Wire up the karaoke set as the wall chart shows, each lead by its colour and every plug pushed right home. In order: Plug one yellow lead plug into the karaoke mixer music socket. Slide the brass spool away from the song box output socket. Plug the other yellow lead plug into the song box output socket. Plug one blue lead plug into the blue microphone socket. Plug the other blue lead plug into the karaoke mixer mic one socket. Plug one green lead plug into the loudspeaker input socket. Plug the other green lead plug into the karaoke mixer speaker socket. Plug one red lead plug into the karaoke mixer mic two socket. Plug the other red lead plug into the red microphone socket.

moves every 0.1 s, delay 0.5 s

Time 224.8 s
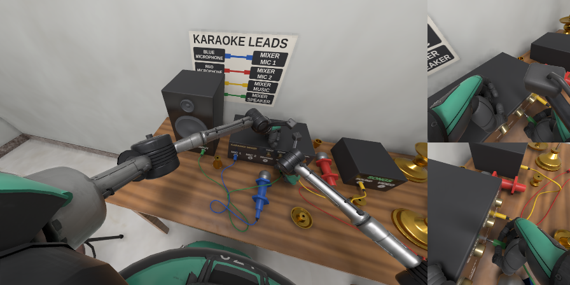C548 R577641338478583551590538477002t517534606i518558608m507545564r490543556l478542551e601587244 L572620354534592480445502416008t519469603i518437604m507456567r490459559l479460554e467572305 E514545

Lm500500502
Lr500501502
Ll501500501
Lm500500501
R501500506
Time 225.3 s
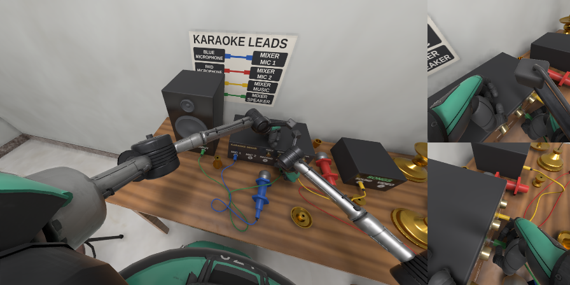C548 R578641341478583551590538477002t516535606i518558609m507545562r490543556l478542551e600587246 L572620354534592480445502416007t519469602i518437604m507457570r490459562l478460556e467572305 E514545

R502500508
R503500509
R503500511
R503500511e500497507
Rt506520489
Rt505520487
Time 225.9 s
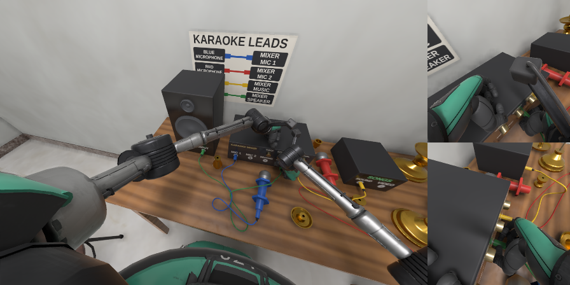C548 R578641341478583551590538477002t516535606i518558609m507545562r490543556l478542551e599587246 L572620354534592480445501416008t519469603i518437604m507457572r490460564l479461558e467571305 E514545

hold
hold
R503500508t503514493i503485491 L499516501t498504503i499496503l500500501
R502500507t501503498i501496498 L499513501t498505504m500500501r500500501
R502500506t500499500i500501500 L499508501t498506504i499495504l500500501e498498501
